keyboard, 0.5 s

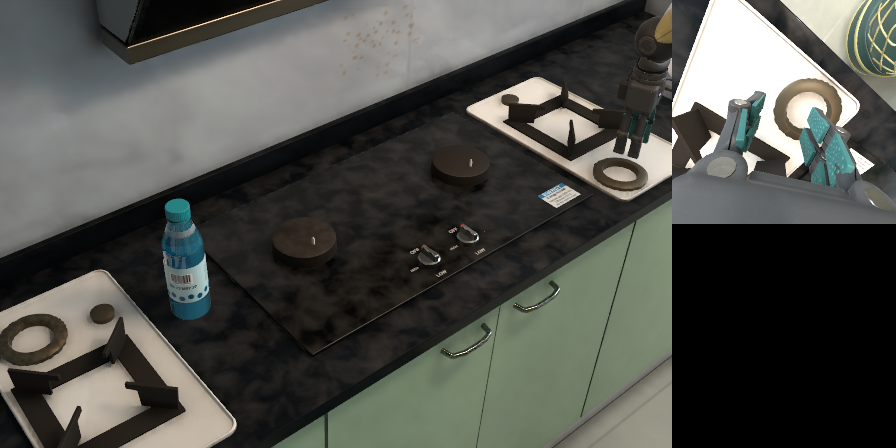R 622 977 1511, 0 100 0, -53 0 -85, 57. Base. Camera 1040, 0 62 78, 100 0 0

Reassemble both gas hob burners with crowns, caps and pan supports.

> f35
